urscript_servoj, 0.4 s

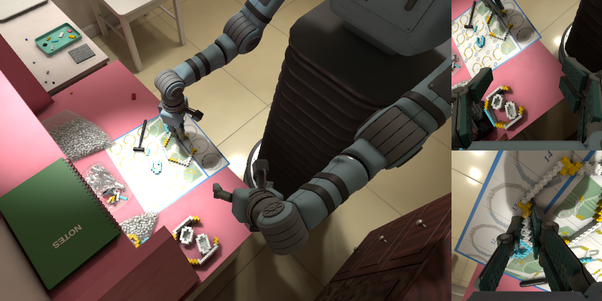R joints 28 10 57 9 -86 57, 437 -288 20, 0 0 -100, 89 46 0, 13. L joints 61 -6 32 34 -102 59, 494 27 220, -23 -57 -79, -78 60 -20, 89. Torso joints 389. Camera 686 168 834, -34 -33 -88, -73 68 2
servoj([0.4956, 0.1718, 0.9928, 0.1519, -1.4928, 0.9962]) # right
rq_move(228) # right
servoj([1.0588, -0.1066, 0.5594, 0.5890, -1.7877, 1.0300]) # left
rq_move(66) # left
set_torso([0.389])

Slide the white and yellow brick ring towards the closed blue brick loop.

servoj([0.4864, 0.1284, 1.0433, 0.1137, -1.5305, 1.0256]) # right
rq_move(238) # right
